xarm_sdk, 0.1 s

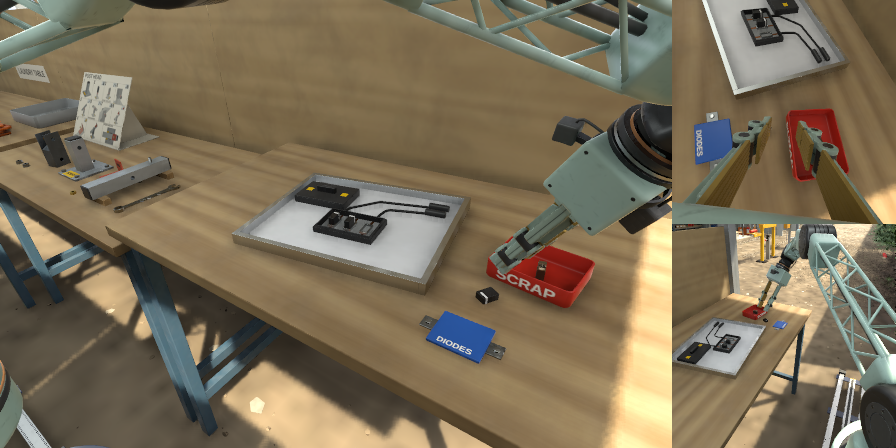R 694 -751 90, 26 47 -84, 93 -37 8, 46. Camera 131 -851 457, 67 54 -51, 60 -80 -7
arm.set_servo_cartesian([694.1, -751.2, 90.1, 174.5, -32.3, 71.2])
arm.set_gripper_position(221)

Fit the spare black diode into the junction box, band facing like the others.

arm.set_servo_cartesian([668.6, -743.1, 82.9, 177.3, -46.6, 62.2])
